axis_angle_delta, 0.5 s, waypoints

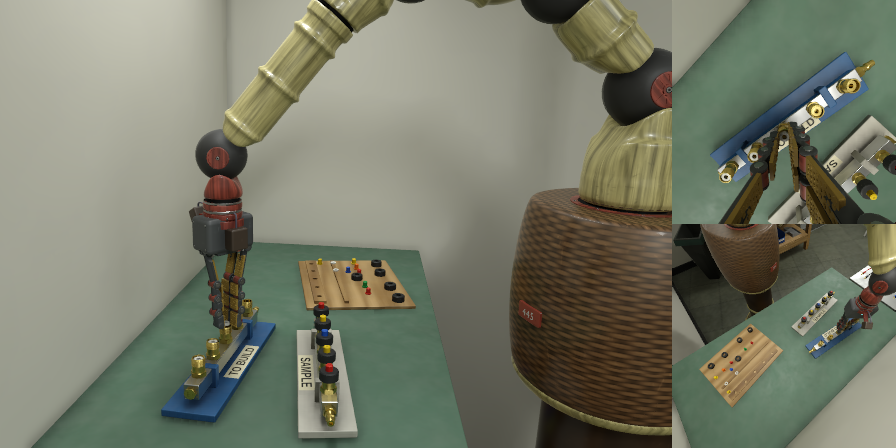R 701 -155 938, -1 0 -100, -86 -51 0, 13. Base. Camera 771 769 1333, -27 -93 -24, -96 27 3

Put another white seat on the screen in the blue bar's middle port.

position: 0.0 0.0 -0.1; gripper: 2.8
base: 0.0 0.0 0.0
